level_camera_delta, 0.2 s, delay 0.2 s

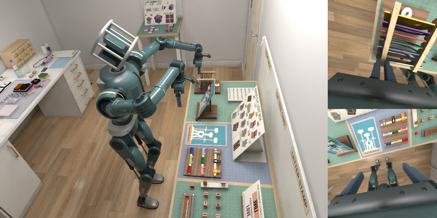R -19 876 1105, 0 100 0, -19 0 -98, 110. L 143 1145 1772, -1 100 0, -18 0 -98, 11. Base. Camera 1283, -9 65 76, 99 13 0

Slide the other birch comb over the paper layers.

R500500500 L500500500500500500513 B500500500
